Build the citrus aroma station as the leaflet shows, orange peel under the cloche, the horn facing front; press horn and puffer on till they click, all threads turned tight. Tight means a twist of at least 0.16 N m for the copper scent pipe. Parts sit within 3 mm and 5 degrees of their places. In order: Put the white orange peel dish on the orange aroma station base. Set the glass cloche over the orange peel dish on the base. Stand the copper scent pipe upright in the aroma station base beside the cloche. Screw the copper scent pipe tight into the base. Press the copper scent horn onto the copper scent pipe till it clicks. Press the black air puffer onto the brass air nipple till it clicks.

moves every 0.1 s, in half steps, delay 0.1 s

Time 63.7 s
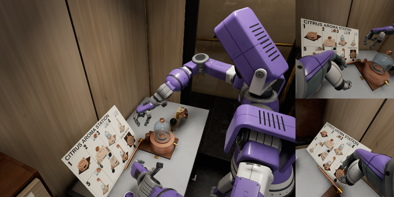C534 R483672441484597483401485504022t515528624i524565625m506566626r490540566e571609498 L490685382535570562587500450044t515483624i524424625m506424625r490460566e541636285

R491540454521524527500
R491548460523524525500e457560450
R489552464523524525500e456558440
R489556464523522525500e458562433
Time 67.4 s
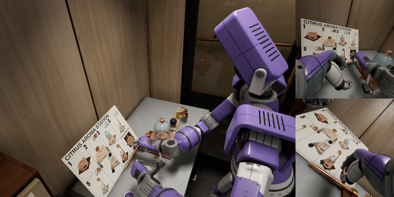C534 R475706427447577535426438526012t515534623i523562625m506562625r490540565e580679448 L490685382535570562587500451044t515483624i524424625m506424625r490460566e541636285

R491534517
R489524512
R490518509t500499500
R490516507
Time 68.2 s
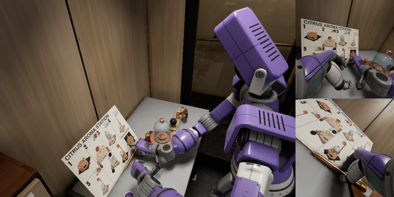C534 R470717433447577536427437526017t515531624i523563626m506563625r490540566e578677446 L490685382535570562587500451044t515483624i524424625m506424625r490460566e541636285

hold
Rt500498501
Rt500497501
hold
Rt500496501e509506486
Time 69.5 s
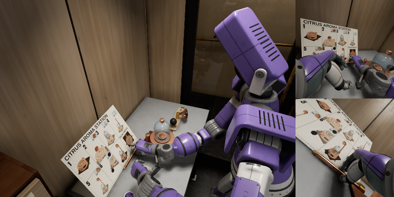C534 R470717433447577536427437526017t515531624i523563626m506563625r490540566e583681435 L490685382535570562587500451044t515483624i524424625m506424625r490460566e541636285

hold
R499502499497500494500t501494501i500501500
R496502496492500488500e490494501
R492500494487502482500t501493501e480488505
R490498492484502477500e471484510
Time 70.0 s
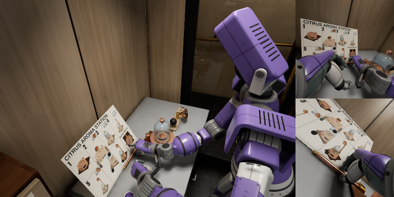C534 R469717432450580534424441528018t515531624i523564626m506563625r490540566e582681435 L490685382535570562587500451044t515483624i524424625m506424625r490460566e541636285

R488500492481502474500e465480512
R487502498483502475500e464478514
R490504501487502482500e471480513
R491506502492500488500e478484512
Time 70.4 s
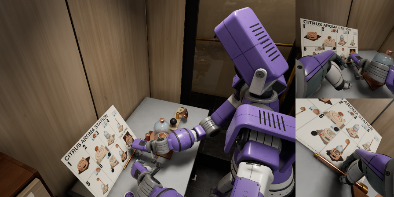C534 R468717431465590525416458535020t514528624i523563625m506563625r490540566e576677437 L490685382535570562587500451044t515483624i524424625m506424625r490460566e542636285

R494510503495500494500t502497501m500501500e488490511
R497512503t502498500e492494510
R498514504t503499500e497498506
Re499500501
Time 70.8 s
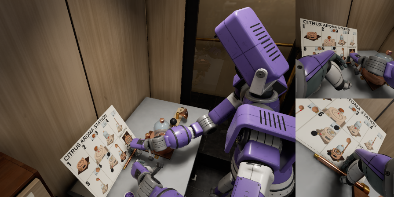C534 R467717431470593521414464537021t513528624i523564626m506563625r490540566e573674440 L490685382535570562587500451044t515483624i524424625m506424625r490460566e542636285

Rt504498501
Rm500502501
Rt504498502
R499508501503500497500
R499508499506498492500e487490504
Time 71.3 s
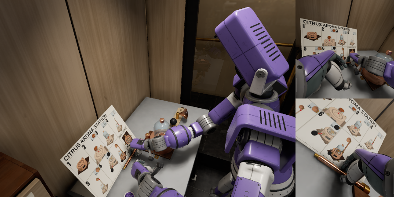C534 R467718431470593521414464537018t514531624i523564626m506563625r490540566e573674440 L490685382535570562587500451044t515483624i524424625m506424625r490460566e542636285

R496506496508496488500t504496501e477482510
R496504493506496483500t504495501e470474508
R496504493505498479500e466470504
R497506494501500477500t503494501m501503500e465466500
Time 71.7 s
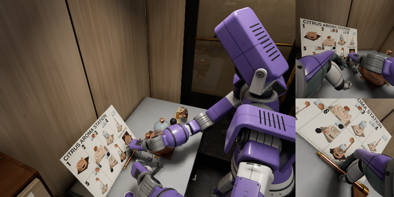C534 R467718430479595525410471533017t516531624i523564626m506563625r490540566e569671441 L490685382535570562587500451044t515483624i524424625m506424625r490460566e541636285

R497508497500500476500t501494501e466466498
R499510499498500477500e466466495
R497512500498502483500t500495501e473472494
R499512501499502487500t499496500m501505502e482480495
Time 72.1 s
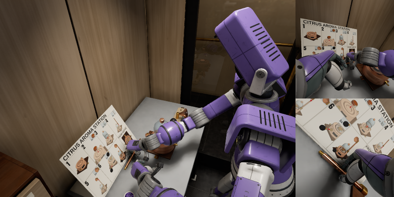C534 R467718429492596525407484533018t517530625i523564626m506562624r490540566e562664441 L490685382535570562587500451044t515483624i524424625m506424625r490460566e542636285

Re489488497
Rm500507503
Rt499497500
Rt499499501m500508504
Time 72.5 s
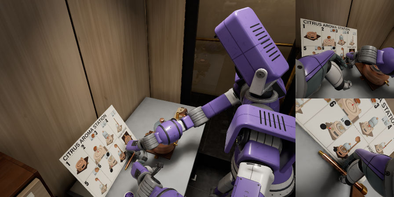C534 R467718428497597526407488534021t516527624i523564626m506561624r490540566e559661441 L490685382535570562587500451044t515483624i524424625m506424625r490460566e541636285

hold
R500508503496500496500m501508503
R500508503495498491500t499500500m501508502
R501508501493498490500t499501500e491486505
R501508499494498487500t499502499m501508502e488482505
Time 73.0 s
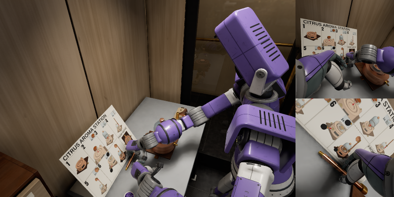C534 R468718428499597524406491533021t515527625i523564626m506563625r490540566e559661441 L490685382535570562587500451044t515483624i524424625m506424625r490460566e541636285

R500508500495498488500t500502499e487484504
R499510501495498491500e490488501
Rt500504500i500496500m500503501
Rt500504500i501494500m500501500
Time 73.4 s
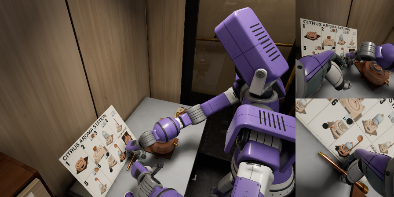C534 R468719428505598520405498532019t515530624i523564626m506564626r490540566e557658442 L490685382535570562587500451044t515483624i524424625m506424625r490460566e541636285

Rt500504500i500494500m500501500
Rt500505500i500493499m500501500
Rt500501500i500497499m500501500
Rt501507498i499494498m500498499r500500499
Rt502515495i499491497m500494498r500500497
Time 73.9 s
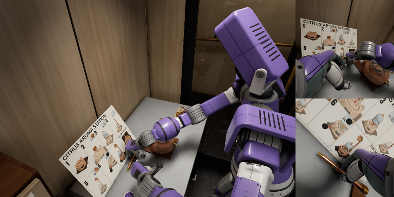C534 R468719428505598520405499532012t515533625i524560626m506561624r490540566e556658442 L490685382535570562587500451044t515483624i524424625m506424625r490460566e541636285

Rt502519493i498489496m500492497
Ri498489496r500500497
Rt502519493i498488496r500500497
Rm499493497
Rr500500497
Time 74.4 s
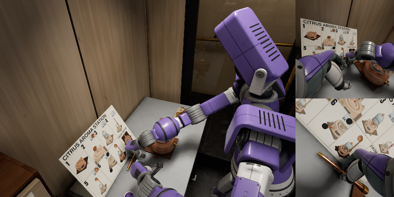C534 R468719428505598520405499532009t515535624i524559626m507560624r490540562e556658442 L490685382535570562587500451044t515483624i524424625m506424625r490460566e541636285

hold
R503508500t502520492i498487495m500492497r500501497
R503502500t502521492
R503496500r500501498e497494508
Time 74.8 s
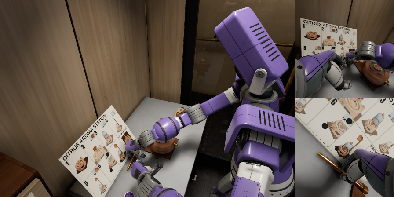C534 R468719428505598520405499532009t515535624i524559626m507560624r490541558e556658442 L490685382535570562587500451044t515483624i524424625m506424625r490460566e541636285

R501488499i497487495m499491496r500501499e495490513
R499482501t502518493i497489496m499493497r500501499e495488513
R499480499t502516495i497490497r500501499e495490513
R499476499t502515495m499494498e494488511
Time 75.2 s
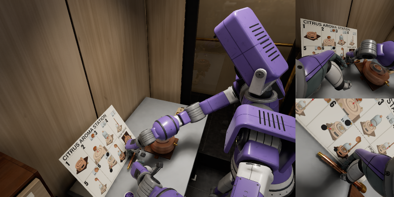C534 R468717428506598520405499532009t515535624i524559626m507560624r490542556e556656444 L490685382535570562587500451044t515483624i524424625m506424625r490460566e541636285

R499472496t503517494i498489496m499493497e491484514
R497468494t503520493i498488496m499493497e488476514
R497470494t503522491i498487495m500492496e487474515
R497470494m500493497e488474514
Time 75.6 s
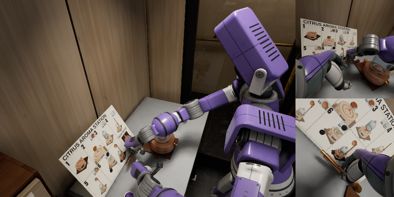C534 R468710427506598520405499532008t514535624i524559626m506558624r490543556e554653447 L490685382535570562587500451044t515483624i524424625m506424625r490460566e541636285

R500482497i497486495m500492497
Rt504521492
hold
hold
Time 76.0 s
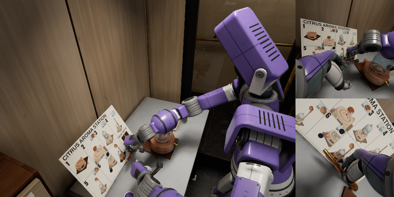C534 R468707427506598520405499532007t514536624i525559626m506559625r490543556e552650449 L490685382535570562587500451044t515483624i524424625m506424625r490460566e541636285

hold
hold
hold
R500502497t505521492i497485494m499491496
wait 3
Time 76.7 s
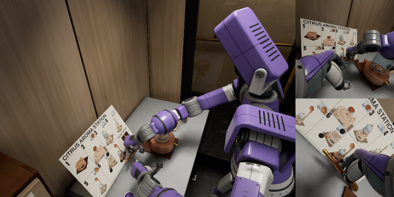C534 R468708426506598520405499532007t514536624i525558626m506558625r490543556e552650449 L490685382535570562587500451044t515483624i524424625m506424625r490460566e541636285

R500488506499500501500
R500478508496502501500t506520492m500492496e498488521
R499474511496504501500e495482524
R499474511496504501500e496482522
R501474510494504503500e499484523
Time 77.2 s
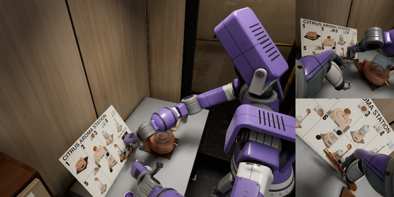C534 R468704428505598518406499533007t515536624i526558626m506558625r490543556e552648452 L490685382535570562587500451044t515483624i524424625m506424625r490460566e541636285

R501474513493504501500e500484527
R502478514491504502500e503488527
R505480517491504502500
R505474520488502505500t505519493
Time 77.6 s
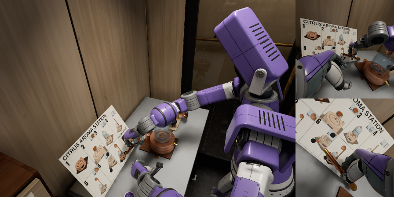C534 R468700430505599513407500536007t515536624i526558626m507558625r490543556e552645457 L490685382535570562587500451044t515483624i524424625m506424625r490460566e542636285

R507478523486502505500
R507478526486504505500
R506478524484504506500
R507478523483502508500
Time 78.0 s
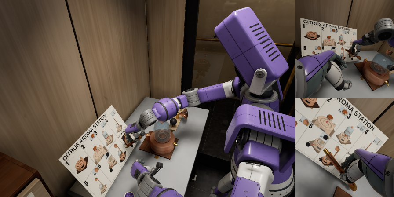C534 R469695434501600503408499538007t515536624i526558626m507558625r490543556e555645465 L490685382535570562587500451044t515483624i524424625m506424625r490460566e542636285

R509478522483502508500
R509474522480502507500
R509472522477502510500
R509472522477502510500
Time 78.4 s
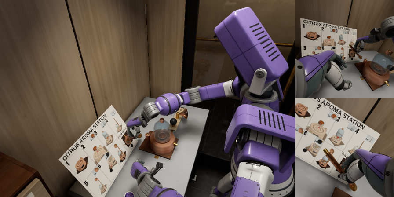C534 R470690438495599490408500540007t515535624i526558626m507558625r490543556e560647473 L490685382535570562587500451044t515483624i524424625m506424625r490460566e542636285

R509476519478502509500
R506480513483502508500
R505486509488500505500
R503494503494500503500t506519493m499493497
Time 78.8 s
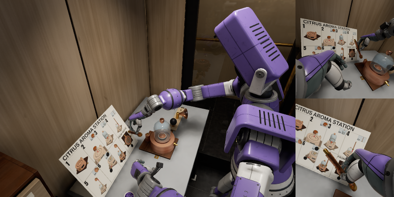C534 R472685442488596475409499541007t515535624i526558626m507558625r490543556e566648480 L490685382535570562587500451044t515483624i524424625m506424625r490460566e542636285

hold
hold
hold
R504492507494500503500
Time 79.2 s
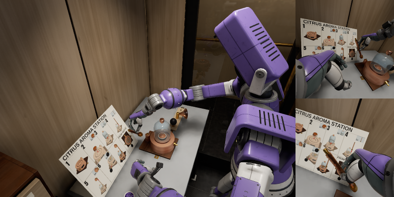C534 R472684442487595472409499541007t515535624i525558626m506558625r490543556e567649481 L490685382535570562587500451044t515483624i524424625m506424625r490460566e542636285

R508482515487500504500
R516472523478500506500e531498534
R520464528473500509500e539500540
R522460534467502511500e549504542
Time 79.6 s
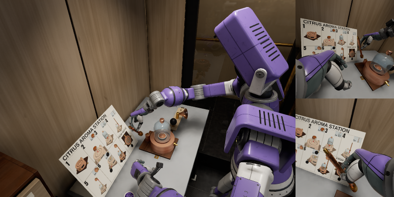C534 R473681444485593467409500541007t515535624i525558626m506558625r490543556e570649484 L490685382535570562587500451044t515483624i524424625m506424625r490460566e542636285

R525460534465502512500
R528464534465500512500
R530474533467500511500
R531484531468500510500t506520493i495485494
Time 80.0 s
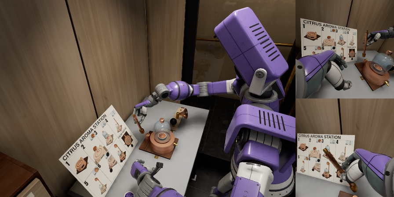C534 R478672450477580444409503541007t515535624i525558626m506558625r490543556e581650493 L490685382535570562587500451044t515483624i524424625m506424625r490460566e542636285

R534492529471502510500
R536502524473502509500
R534508523474500510500
R530510518480500507500
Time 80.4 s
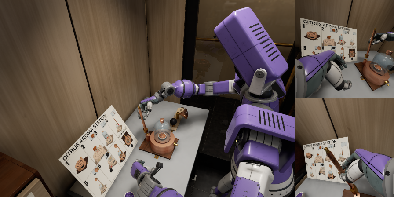C534 R485670456471565429409505542008t516535624i523559626m506557624r490543556e593653497 L490685382535570562587500451044t515483624i524424625m506424625r490460566e542636285

R522506515486500505500
R512504508491500502500
hold
hold
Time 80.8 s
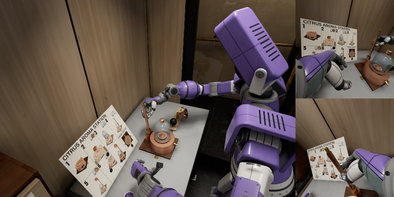C534 R489671459469555422409506541008t516535624i523559626m506557624r490543556e600655499 L490685382535570562587500451044t515483624i524424625m506424625r490460566e542636285

hold
Rt504520492i498485494m500495497
R501500501
R503502503500500506500
R503504506499500511500
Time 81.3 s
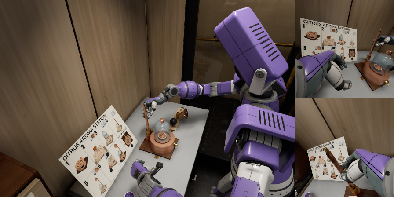C534 R489671459469555422409506541008t516535624i524558626m506557624r490543556e600655499 L490685382535570562587500451044t515483624i524424625m506424625r490460566e542636285

R503506506499500511500
R500506506499500511500
R500504503
hold
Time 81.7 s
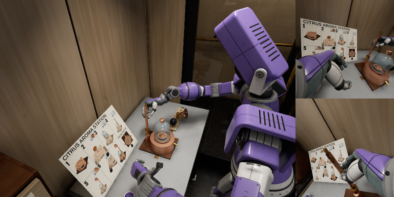C534 R490672460465552422409499541008t516535624i524558626m506557624r490543556e603657498 L490685382535570562587500451044t515483624i524424625m506424625r490460566e542636285

R500498500
hold
hold
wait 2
R499498499t503520493m500495498
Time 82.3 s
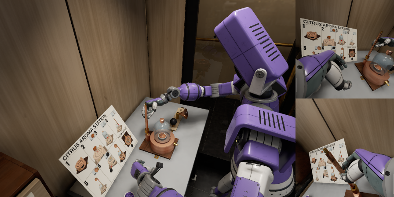C534 R489672460464551422409499541008t516535624i524558626m506557624r490543556e603657498 L490685382535570562587500451044t515483624i524424625m506424625r490460566e542636285

hold
R500498500
hold
hold
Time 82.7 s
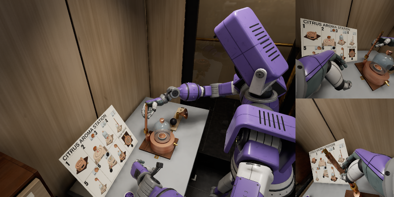C534 R489672460464551422409499541008t514535624i524558626m506558624r490543556e603657498 L490685382535570562587500451044t515483624i524424625m506424625r490460566e542636285

R503500500499500499500
R504502499497500494500
R504502499496500493500
R503502500497500494500
hold
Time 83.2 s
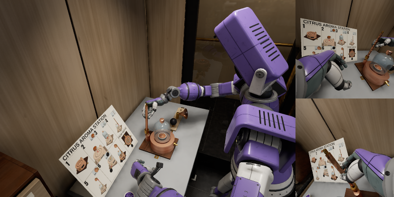C534 R490672460466551421409501541008t514535624i524558626m506558624r490543556e603657498 L490685382535570562587500451044t515483624i524424625m506424625r490460566e542636285

hold
hold
R501502499
R502506496
R501510499
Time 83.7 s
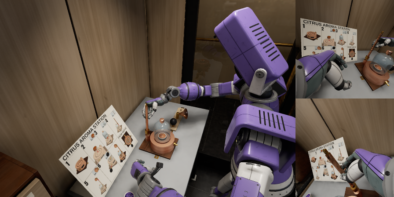C534 R490673460467551421409503541008t514535624i524558626m506558624r490543556e603657498 L490685382535570562587500451044t515483624i524424625m506424625r490460566e542636285

R500510500
R500506500
hold
hold
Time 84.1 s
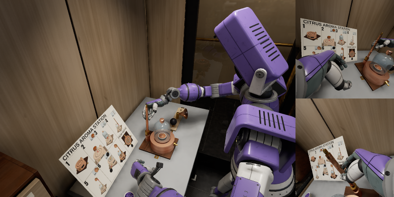C534 R490675459467551421409503541008t514535624i524558626m506558624r490543556e603658498 L490685382535570562587500451044t515483624i524424625m506424625r490460566e542636285

R497500503499500496500
R494502503499500493500
R494504503500500494500t506520492i497485494
R497508500
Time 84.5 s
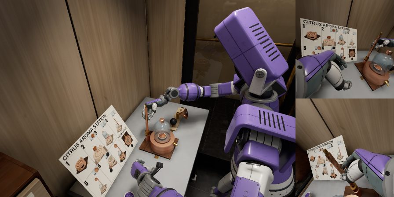C534 R490675460468552421409506541008t514535624i524558626m506558624r490543556e602657498 L490685382535570562587500451044t515483624i524424625m506424625r490460566e542636285

hold
R500502500
R500502500499500499500
hold
hold
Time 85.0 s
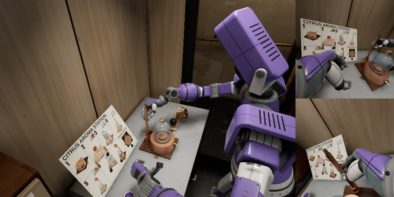C534 R489676460468552421409507541008t515535624i524558626m506558624r490543556e601657498 L490685382535570562587500451044t515483624i524424625m506424625r490460566e542636285

Rt504515495i498488496m500496499
R500500500t501505499i499496499m500499500
R500498500t500499500i500501500m500501500
R500498500501500499500t500499500
R499494499507498499500t500498500i500502500m500502500
R499488499514494498500t500498500i499502500m500503500
